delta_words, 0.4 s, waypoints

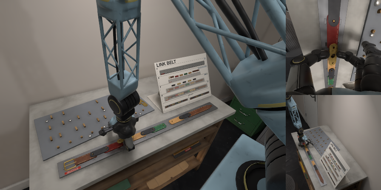R -54 603 463, -3 98 18, -49 -17 86, 17, tips 0 -22 157, 30 95 176, 0 18 161, -30 99 175. Camera 633, 3 59 81, 100 -6 0

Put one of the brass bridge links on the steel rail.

R down 4 tipaway 1 close 15t500504498i500501500m500490494r500500500
